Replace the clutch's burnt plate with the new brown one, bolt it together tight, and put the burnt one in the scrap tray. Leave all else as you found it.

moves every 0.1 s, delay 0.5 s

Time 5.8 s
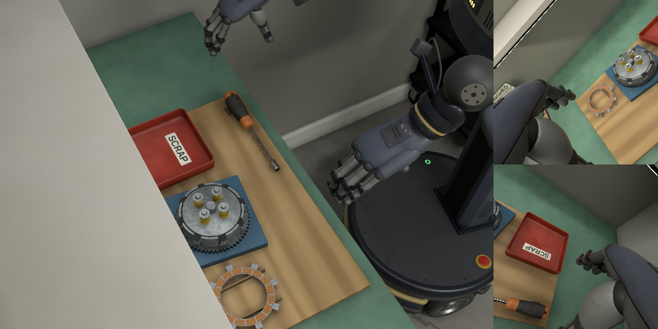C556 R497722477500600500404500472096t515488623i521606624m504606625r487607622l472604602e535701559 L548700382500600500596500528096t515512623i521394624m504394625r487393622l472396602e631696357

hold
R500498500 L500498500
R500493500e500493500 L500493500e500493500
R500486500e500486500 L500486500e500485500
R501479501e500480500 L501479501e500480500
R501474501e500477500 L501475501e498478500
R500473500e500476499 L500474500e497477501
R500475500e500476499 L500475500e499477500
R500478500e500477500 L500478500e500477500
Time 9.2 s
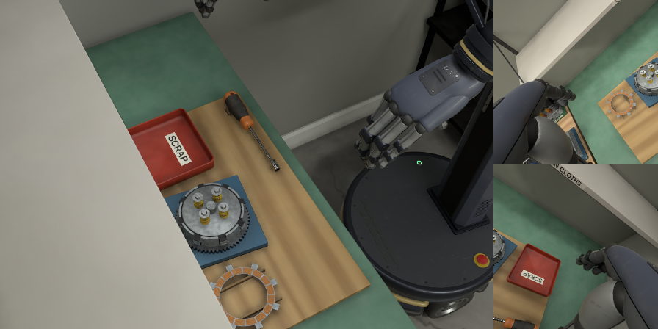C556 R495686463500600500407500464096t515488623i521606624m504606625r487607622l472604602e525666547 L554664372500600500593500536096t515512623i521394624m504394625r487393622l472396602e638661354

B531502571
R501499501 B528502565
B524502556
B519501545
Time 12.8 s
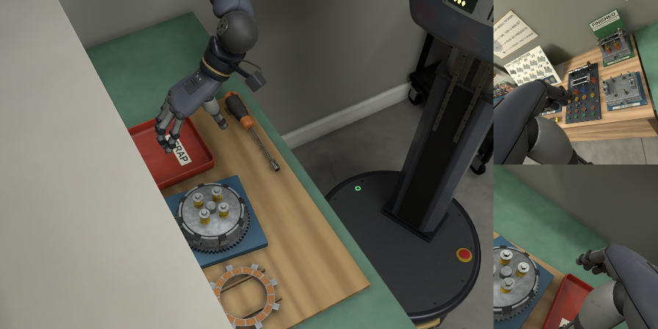C556 R475736432500600492411496454096t515488623i521606624m504606625r487607622l472604602e488677528 L601665324500600500563500578096t515512623i521394624m504394625r487393622l472396602e683661351

R509501524503499499500
R507501518503499499500
R505500511e502488502 Le501500500
hold
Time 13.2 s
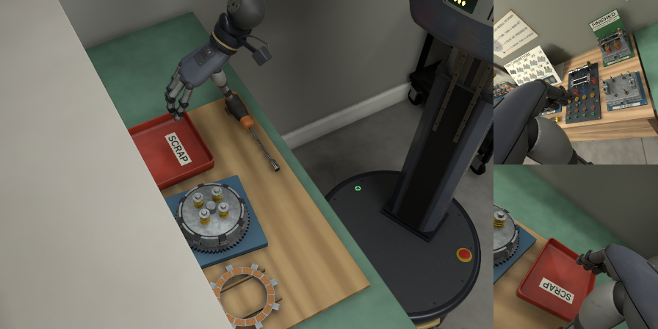C556 R478741455499600495411497455096t515488623i521606624m504606625r487607622l472604602e494663543 L601665324500600500563500578096t515512623i521394624m504394625r487393622l472396602e683661351

hold
hold
hold
R504503502t500501501i500499501m500498500r500498500l500499501 L495502503500502501500
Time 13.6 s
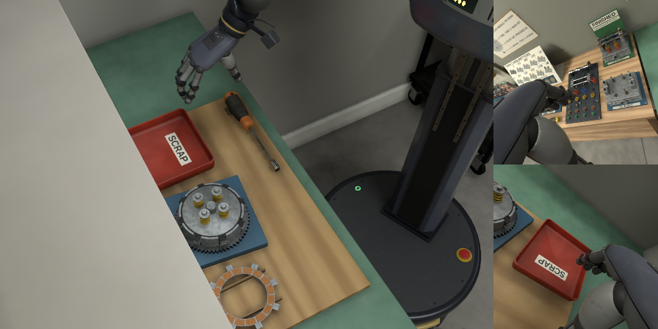C556 R482742466500600499411500454096t515488623i521606624m504606625r487607622l472604602e497654548 L601665324500600500563500578096t515512623i521394624m504394625r487393622l472396602e683661351

R508508505t500510501i500490501m500490500r500490500l500493504 L488506507499505503500
R514514509500499500500t500512501i500487501m500488500r500488500l500492504 L478511512499509505500
R519518512t500515501i500487500m500488500r500488500l501492504 L470515515498513507500
R522521513t500513500i500488500m500488500r500488500l501492503 L462519519498516509500
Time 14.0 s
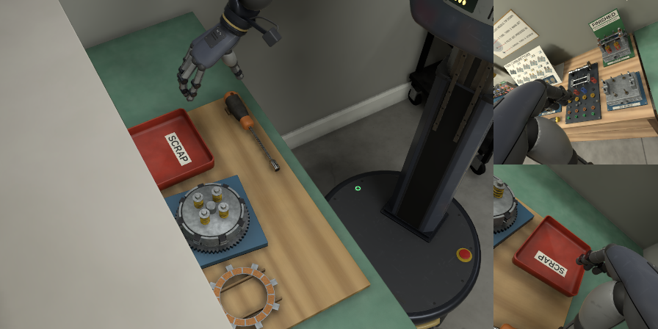C556 R483742467500600500411500453096t515488623i521606624m504606625r487607622l472604602e497652548 L601665324500600500563500578096t515512623i521394624m504394625r487393622l472396602e683661351

R520520513t500512500i500488500m500488500r500488500l500492503 L457521522498518510500
R516515510t500511500i500489500m500488500r500488500l500491502 L455522523498519510500
R511510506t500505500i500495500m500495500r500495500l500493501 L455523523498519511500
R506506503t500503500i500497500m500495500r500495500l500495500 L455523523498519511500
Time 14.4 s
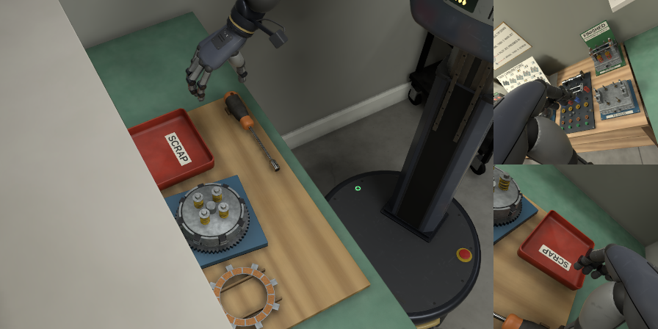C556 R487746470500600500412500453081t515498624i521594625m504596625r488596622l472597606e497653548 L594668327495600499570504572096t515512623i521394624m504394625r487393622l472396602e682663351

Ri500498500m500499500l500495500 L455523522498519511500
Rt501512498i500493499m500496499r500498500 L454523522497518511500e478522500
Rt500503500i500498500m500499500 L454523522497518511500
Rt500512498i500494499m500495499 L455523522498519511500
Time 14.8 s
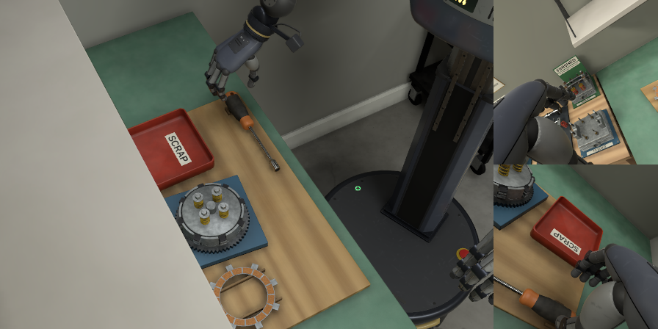C556 R495753474500600500412500453052t515513624i521580625m504581625r488581622l472586609e497656548 L575677337481598499585517550096t515512623i521394624m504394625r487393622l472396602e677670350

Rt499495501i500503501m500500501 L455524522498519511500
Rm500501500 L456527521498519511500
L458529520498519510500
Ri500502500 L461532519498516509500
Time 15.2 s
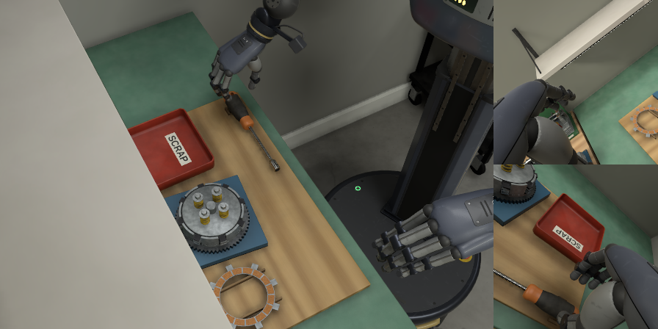C556 R496755475500600500412500453041t516520624i521575625m504578625r488578622l472581609e497657548 L555687346466594503591532525096t515512623i521394624m504394625r487393622l472396602e669680350

L463534518498512508500
L466537516498510506500
L469539515498509505500
L471540514498509505500
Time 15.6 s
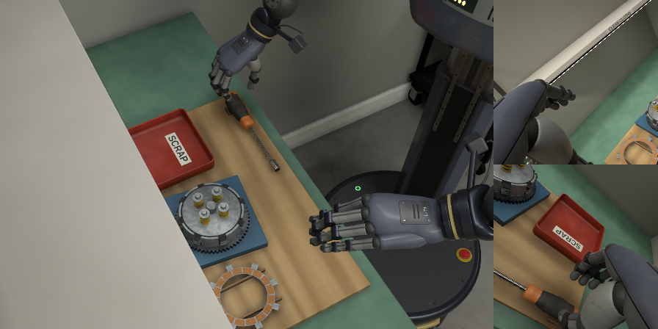C556 R496754475500600500412500453044t515518624i521577626m504577625r488578622l472580609e497657548 L535697356454588512588547498096t515512623i521394624m504394625r487393622l472396602e656690352

L472540513499509505500
L474538512499508505500
L477533511499506504500
L483525508498505503500
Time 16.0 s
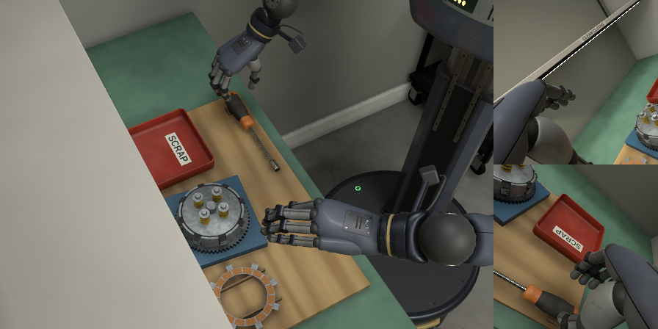C556 R496754475500600500412500453047t515516625i521578626m504578625r488578622l472580609e497657548 L520712363448583519581555481096t515512623i521394624m504394625r487393622l472396602e642700358

L489516505499503502500
L495508502
L499502501500500501500
hold
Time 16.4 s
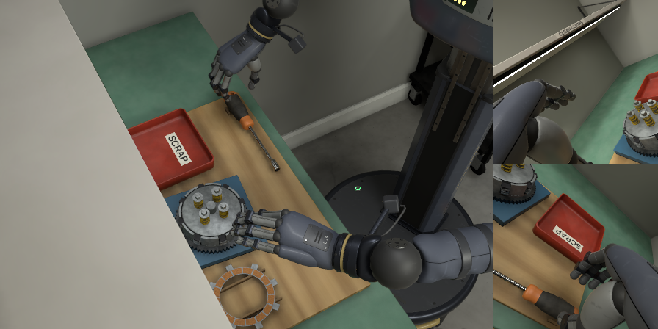C556 R496754475500600500412500453047t515516625i521578626m504578625r488578622l472580609e497657548 L508729369445580525574560471096t515512623i521394624m504394625r487393622l472396602e628709367

hold
hold
hold
R500506500t501503499i500498499r500498500l500498500
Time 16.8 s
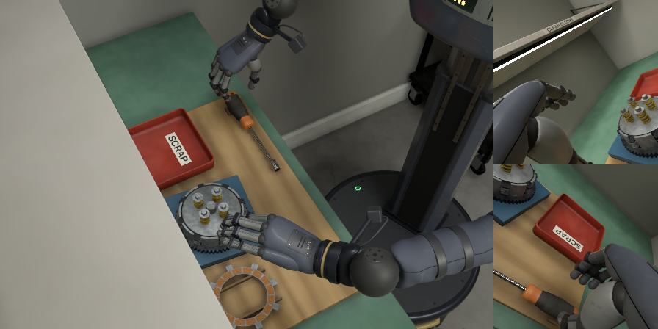C556 R496754475500600500412500453047t515516625i521578626m504578625r488578622l472580609e497657548 L504735371444579526572562467096t515512623i521394624m504394625r487393622l472396602e621711373

R501512501t501509499i500495499m500498500
R501520501t500503500i500498500m500499500
R500525501t500507499i500496500m500498500
R500524500t500496500i500501500
R500519500
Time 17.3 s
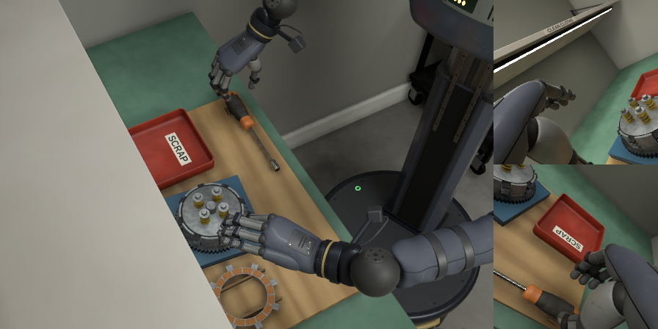C556 R496755475500600500412500453047t515516625i521578626m504578625r488578622l472580609e497657548 L504734371444579526571562467096t515512623i521394624m504394625r487393622l472396602e621711373

R500516500t500495501
R500515500
R500513500
R500510499
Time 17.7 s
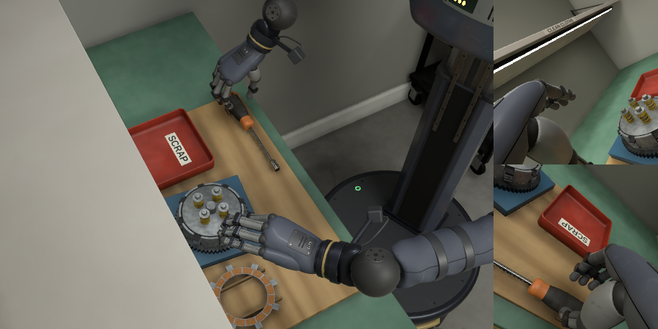C556 R496764475500600500412500453037t515523624i521573625m504576625r488577622l472579609e496663546 L504734371444579526571562467096t515512623i521394624m504394625r487393622l472396602e621711373

hold
R500501500
hold
hold
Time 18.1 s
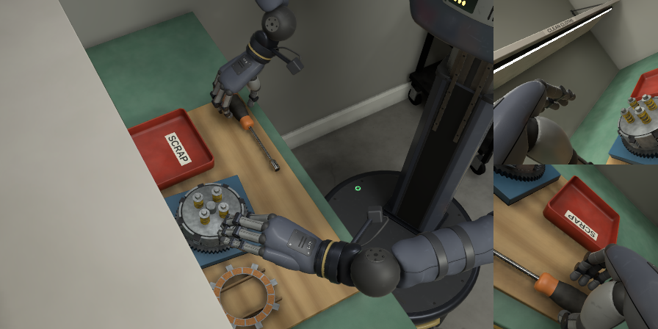C556 R496770475500600500412500453042t515518624i521575625m504576625r488577622l472579609e496669545 L504734371444579526571562467096t515512623i521394624m504394625r487393622l472396602e621711373

R500500500t500503500i500497500m500497500r500496500l500497500
Rt500506499i500498500m500499500l500496500
Rt500503500m500498501l500498500
Rt500506499i500498500m500499500l500499500
Rt501512497i500494499m500496499
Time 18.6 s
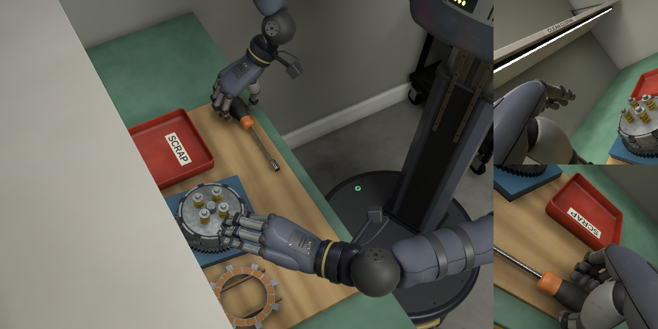C556 R496772475500600500412500453042t515518625i521575625m504576625r488577622l472579609e496672545 L504734371444579526571562467096t515512623i521394624m504394625r487393622l472396602e621711373

Rt500502500i500500501m500499500
Rt500496501i500502501m500496500r500495500l500497500
Rt500502500i500498500m500499500l500494500
Rt501513497i500492498m500496499r500495500
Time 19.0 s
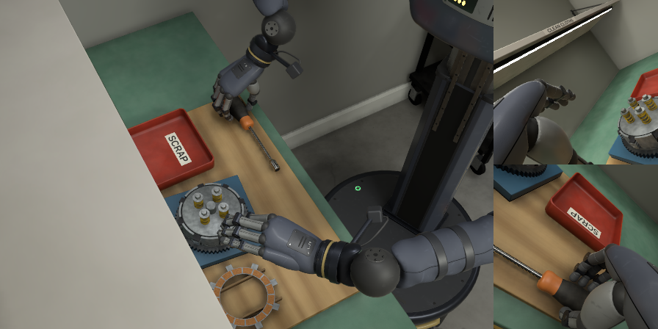C556 R496772475500600500412500453036t515522624i521573625m504574626r488573622l472575609e496672545 L504734371444579526571562467096t515512623i521394624m504394625r487393622l472396602e621711373

Rt502522494i500488497m500495498r500497499l500496500
Rt501519495r500496499
Rt501518495m500494498r500495498
Ri499490498
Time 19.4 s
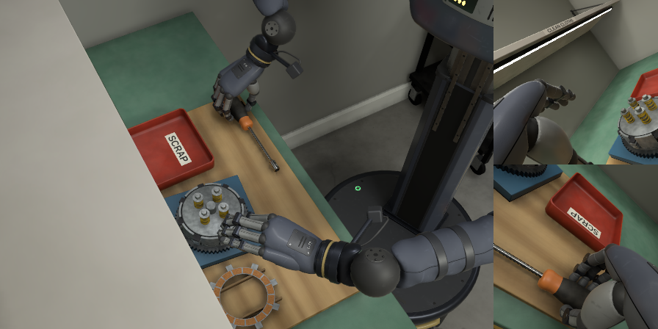C556 R496772475500600500412500453033t515524624i521573626m504571625r488570622l472574609e496672545 L504734371444579526571562467096t515512623i521394624m504394625r487393622l472396602e621711373

hold
Rr501496499
hold
hold
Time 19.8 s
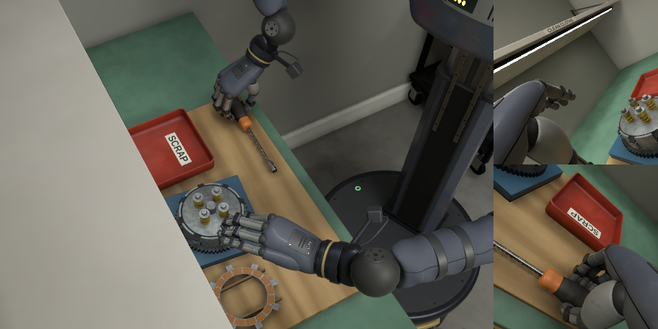C556 R496772475500600500412500453027t516528624i521569625m504571625r487570622l472569610e496672545 L504734371444579526571562467096t515512623i521394624m504394625r487393622l472396602e621711373

R501493501
R500486500
R500478499
R500473498500499501500
R498470494501498503500
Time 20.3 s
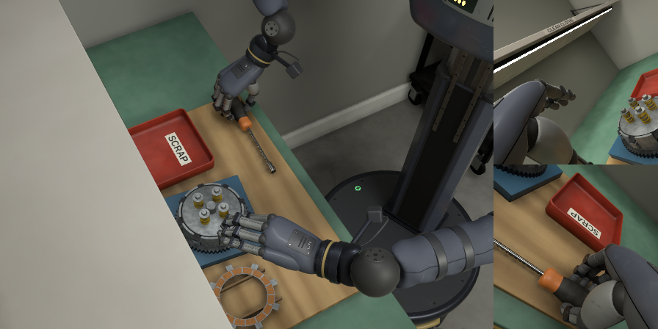C556 R496772475500600500412500453027t516528624i521569625m504571625r488569622l472568610e496672545 L504734371444579526571562467096t515512623i521394624m504394625r487393622l472396602e621711373

R496468489503496506500t499518494r500498500
R493466482506493511500
R490463476509491514500
R488462472510490516500
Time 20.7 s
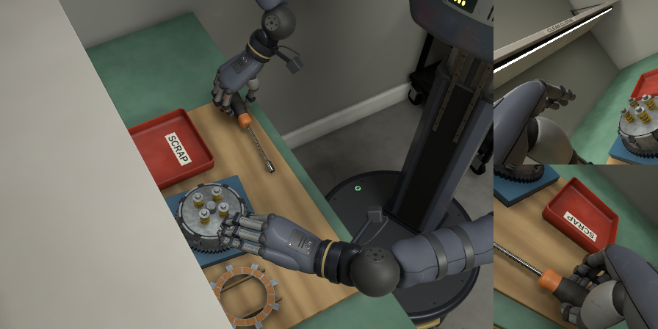C556 R496767475500600500412500453027t517528624i521569625m504570625r488569621l472568610e496668545 L504734371444579526571562467096t515512623i521394624m504394625r487393622l472396602e621711373

R488461471510489517500
R488461471510489517500
R489462472509489516500
R490466475508490515500
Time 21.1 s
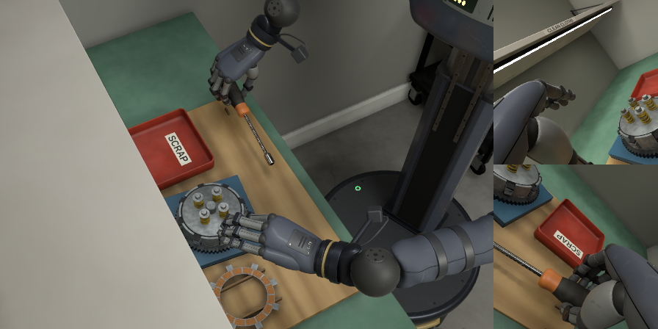C556 R493754471490599505415494447027t516528624i521570625m504570625r488569622l472568610e496663546 L504734371444579526571562467096t515512623i521394624m504394625r487393622l472396602e621711373

R491471478507492513500t498518495r500497499
R493478484506494510500
R495485489504496507500
R498493495
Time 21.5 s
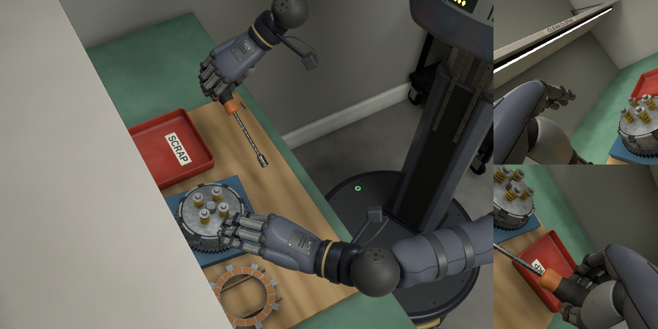C556 R487737459466593516427484433027t516528624i521570625m504570625r487569622l472568610e494672540 L504734371444579526571562467096t515512623i521394624m504394625r487393622l472396602e621711373

R500498499500499501500 L501500500
hold
hold
R501494495501497504500
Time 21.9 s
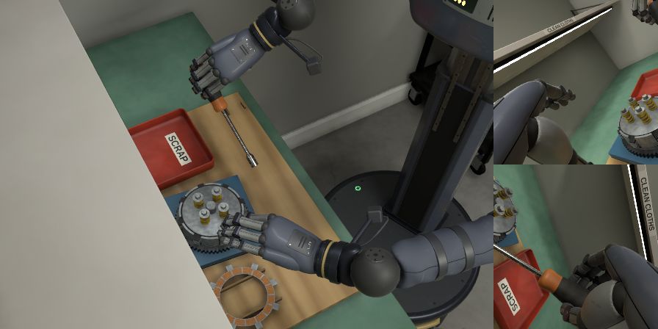C556 R483724450447582520439480423027t515528624i521569625m504570625r487569621l472568610e491678533 L504734371444579526571562467096t515512623i521394624m504394625r487393622l472396602e621711373

R503488490504493509500
R505483483506488515500
R505479479508484519500
R505477477509483520500
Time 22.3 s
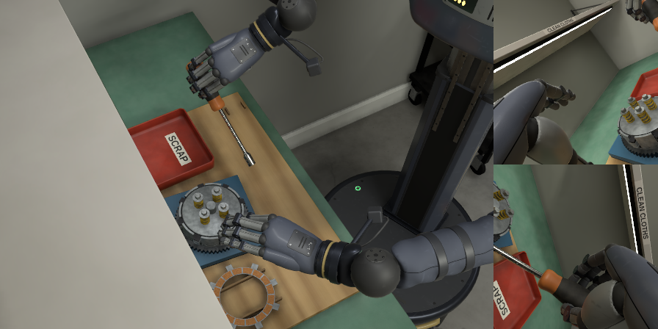C556 R482723449444580520441479422027t515527624i521569625m504570625r487569621l472568610e491679532 L504735371444579526571562467096t515512623i521394624m504394625r487393622l472396602e621711373

R505479477509483520500
R505483476509482521500
R505486474509482521500
R505490470509483520500e496502487
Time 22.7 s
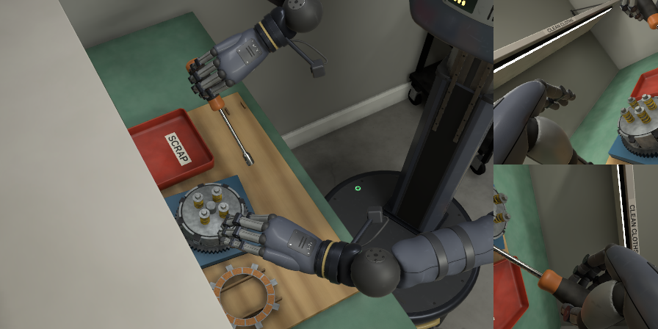C556 R482718445432571518452477415027t515527624i521569625m504570625r487569621l472568610e491682529 L504735371444579526571562467096t515512623i521394624m504394625r487393622l472396602e621711373

R505494466508484520500
R504499463508484519500
R504503463508484518500
R503504470506487514500
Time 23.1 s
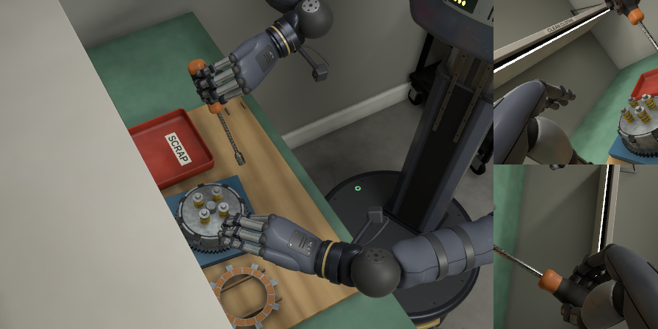C556 R484708434411546506483479404027t515527624i521569625m504570625r487569621l472568610e490685524 L504735371444579526571562467096t515512623i521394624m504394625r487393622l472396602e621711373

R503503480504492509500
R502501491502496504500
hold
R500500500
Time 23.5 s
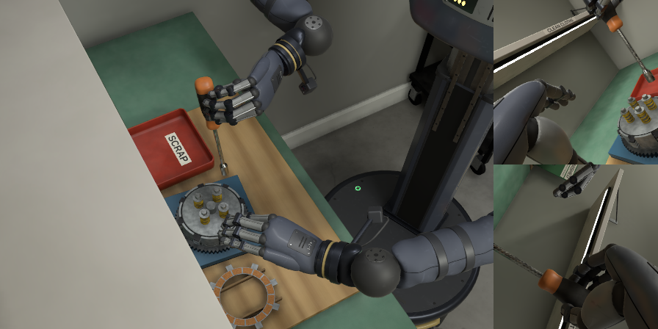C556 R485705420402518488511491401027t515528624i521569625m504570625r487569621l472568610e488687517 L504735371444579526571562467096t515512623i521394624m504394625r487393622l472396602e621711373

hold
hold
R500502501501500499500
R501505502502500499500
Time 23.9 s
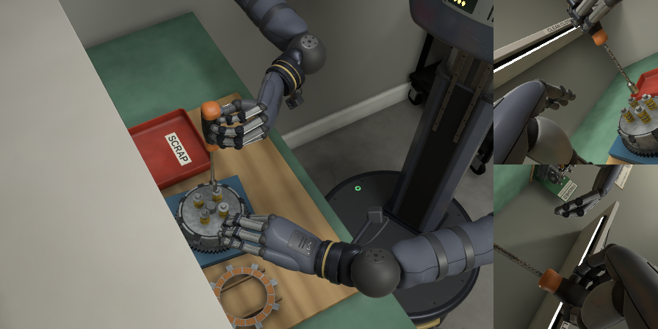C556 R486705410403504476524500403027t515528624i521569625m504570625r487569621l472568610e488689513 L504735371444579526571562467096t515512623i521394624m504394625r487393622l472396602e621711373

R502506503502500499500
R502506502502500498500
hold
R500501500501500500500
hold
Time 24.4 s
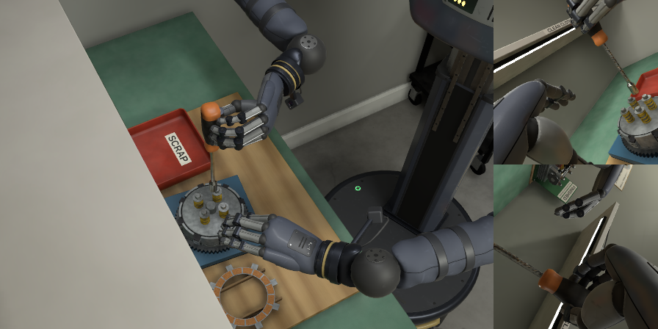C556 R486706410403505475525501403027t515528624i521569625m504570625r487569621l472568610e488689513 L504735371444579526571562467096t515512623i521394624m504394625r487393622l472396602e621711373

Ri500490497m500495499r501498500
hold
R500500501
R500502501
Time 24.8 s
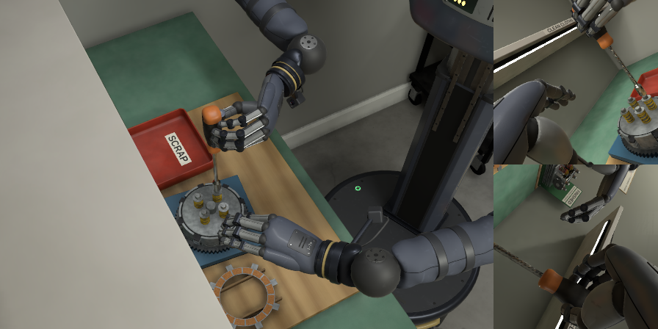C556 R487708410403508475525503403027t515528624i521569625m504570625r487569621l472568610e488689514 L504735371444579526571562467096t515512623i521394624m504394625r487393622l472396602e621711373

R500503500
R500502500
R501502500
hold
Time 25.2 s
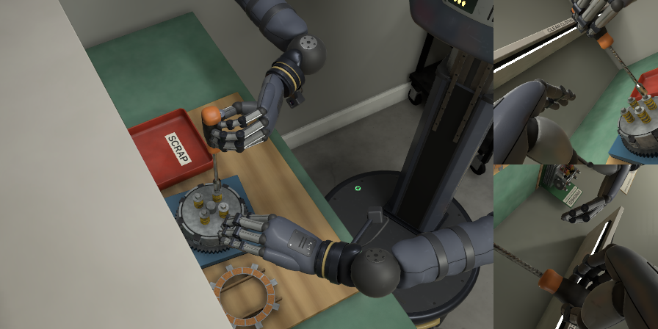C556 R487708410403508475525504403027t515528624i521569625m504570625r488570622l472568610e488689514 L504735371444579526571562467096t515512623i521394624m504394625r487393622l472396602e621711373

R500503500
R500504500
hold
hold
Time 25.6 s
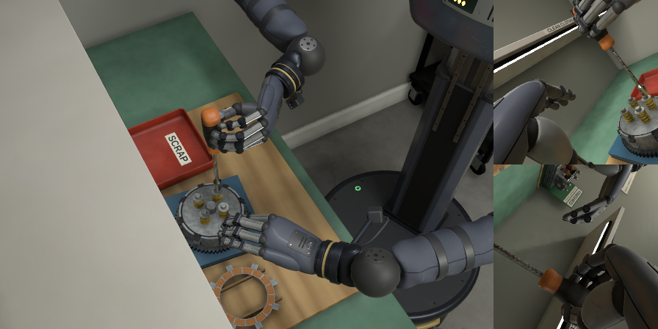C556 R487709410403507475525503403027t515528624i521569625m504571625r488570622l472568610e489689514 L504735371444579526571562467096t515512623i521394624m504394625r487393622l472396602e621711373

hold
R500499501t502518495r500496499
R500495501
hold
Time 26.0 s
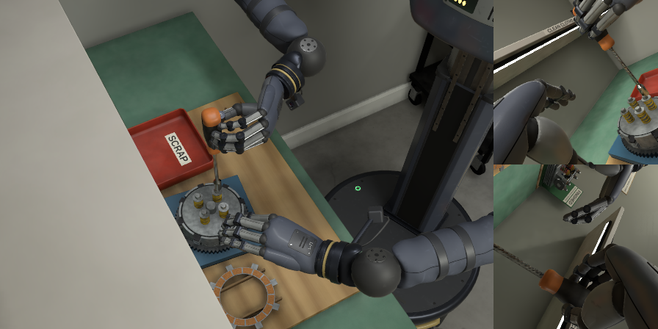C556 R487709410403507475525503403027t514528624i521569625m503571625r488570622l472568610e489689514 L504734371444579526571562467096t515512623i521394624m504394625r487393622l472396602e621711373

hold
R500498500
hold
hold
hold
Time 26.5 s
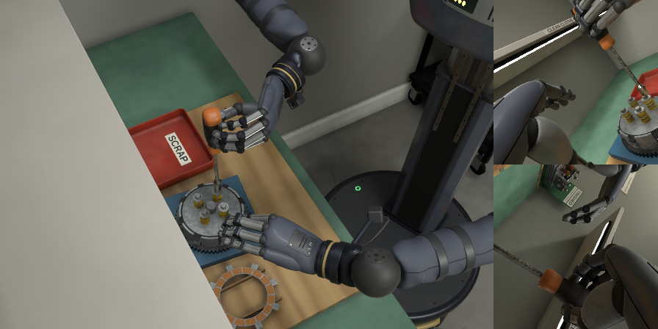C556 R487709411403508475525503403027t515528624i521569625m504570625r487570622l472568610e489689514 L504735371444579526571562467096t515512623i521394624m504394625r487393622l472396602e621712373

R500500500500500501500
R501501500500500502500
R501502500
R500502500
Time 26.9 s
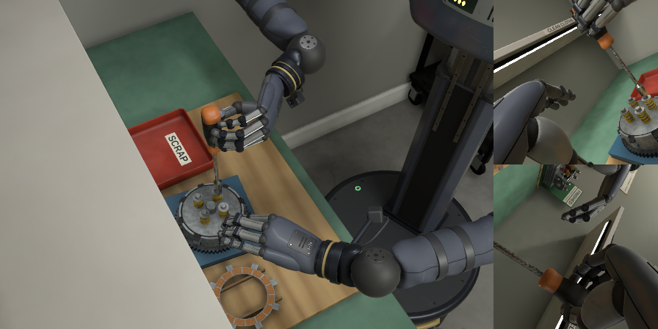C556 R487708411403508475525504403027t516528624i521569625m504570625r487570622l472568610e488689514 L504734371444579526571562467096t515512623i521394624m504394625r487393622l472396602e621711373

R500502500
hold
R500502500
hold
R501502500
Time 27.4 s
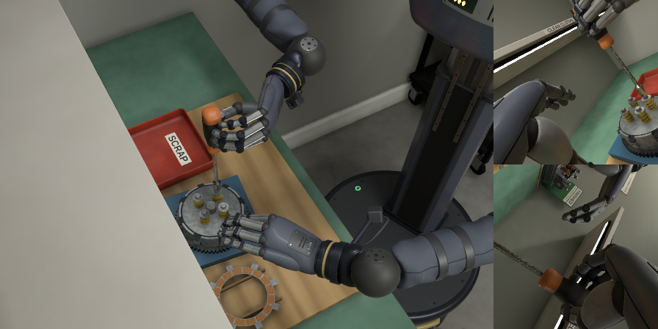C556 R487709410403506475525504403027t516528624i521569625m504570625r487570622l472568610e489689514 L504735371444579526571562467096t515512623i521394624m504394625r487393622l472396602e621711373

R501502501t499518494
hold
hold
hold
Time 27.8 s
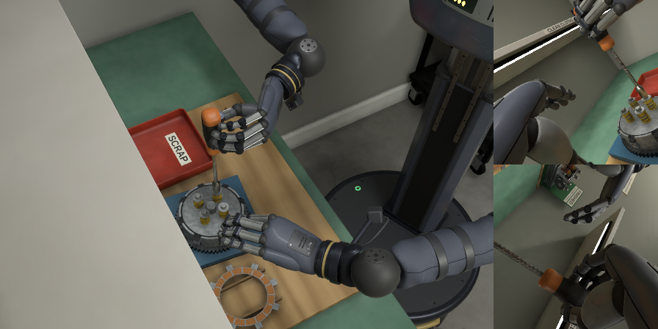C556 R487710410403506475525504403027t516528624i521569625m504570625r487570622l472568610e489690514 L504735371444579526571562467096t515512623i521394624m504394625r487393622l472396602e621711373

R500501500
R500503500
hold
hold
Rt499514496i500492498m501496499r500498500
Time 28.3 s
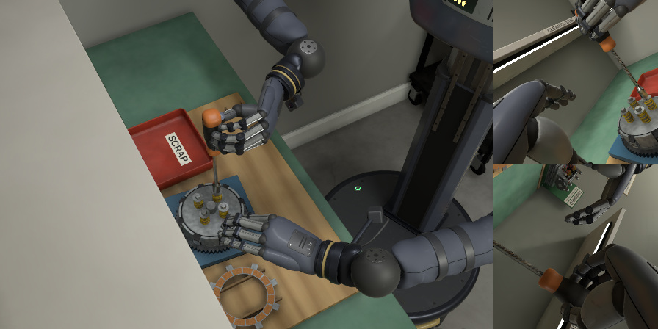C556 R487710411403506475525504403027t516528624i521569625m504570625r487570622l472568610e489690514 L504735371444579526571562467096t515512623i521394624m504394625r487393622l472396602e621711373

Rt500505499i500497500m500499500r500499500
Rt500499500i500501500m500501500r500501500l500501500
Rt500498500i500501500m500502500r500502500l500502500
Rm500501500r500501500
hold
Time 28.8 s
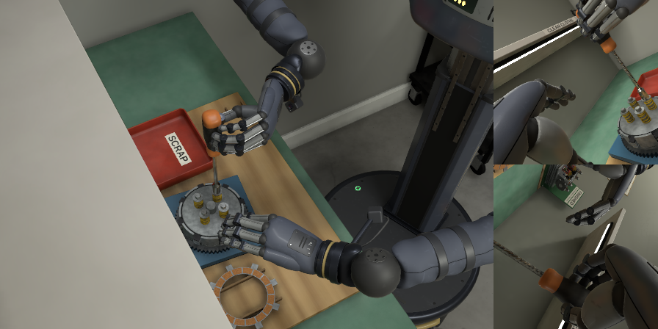C556 R487711411403506475525504403028t515527624i521570625m504571625r487570622l472568610e489690514 L504734371444579526571562467096t515512623i521394624m504394625r487393622l472396602e621711373

Rm500499500
R500499500499500501500t500501500
R499498498497500503500
R498496497495500504500
R498496498496500503500
hold
Rm500499500
hold
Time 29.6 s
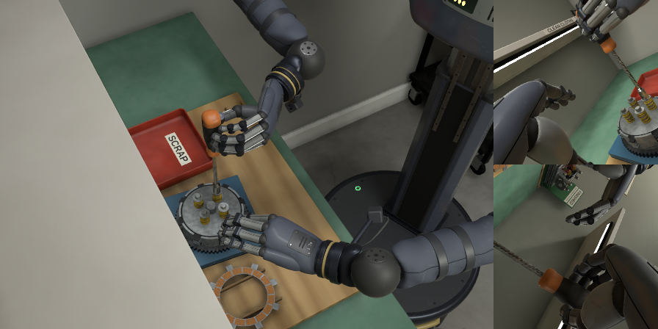C556 R487711411403505475525503403031t515525624i521571625m504572625r487571622l472570609e489690514 L504735371444579526571562467096t515512623i521394624m504394625r487393622l472396602e621711373

Rt499499500i500497500m500495500r500495500l500495500
Ri500496500m500499500r500494500
Rt500499500i500496500r500494499l501494500
Ri500496500r500499499l501494500
Rt499500500i500496500m500501500l500494500
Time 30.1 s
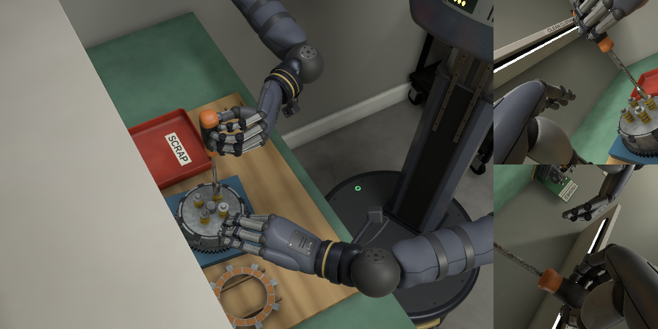C556 R486710410403500475525500403031t515525624i521571625m504572625r487571622l472570609e490691514 L504735371444579526571562467096t515512623i521394624m504394625r487393622l472396602e621711373

Rt500508498i500498499m500497499r500499500l500502500
Rt500517496i500494498m500495498
Rt501523494i500491497m500493498r501497499
Rt501520495i499490497r501496499
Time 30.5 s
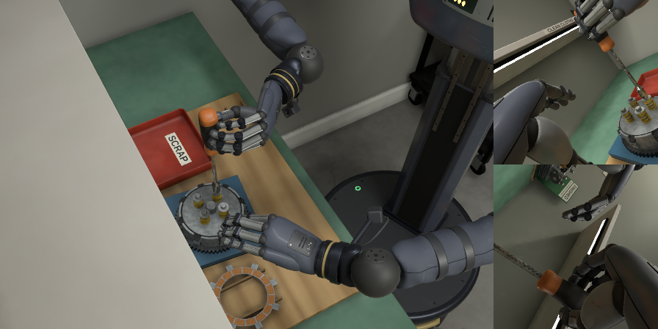C556 R486710410403500475525500403031t516522624i521568625m504570625r487567622l472564610e490691514 L504735371444579526571562467096t515512623i521394624m504394625r487393622l472396602e621711373

Rt501520495i499489497r501495499
Rr500496499
Rr500496499
hold
